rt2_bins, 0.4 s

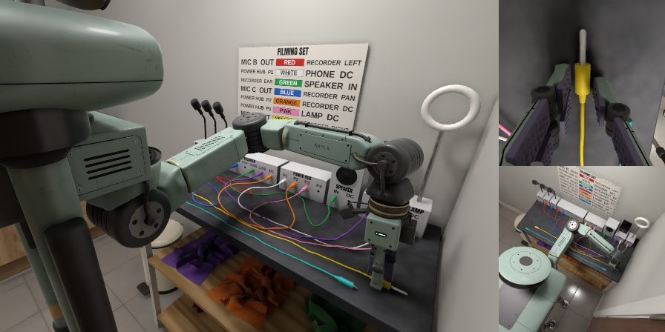R 522 -391 870, 0 -11 -99, -100 -1 0, 21. Base. Camera 59 -414 1252, 73 58 -37, 63 -78 3

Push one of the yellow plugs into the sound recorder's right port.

0 128 128 128 128 128 128 255 128 128 128
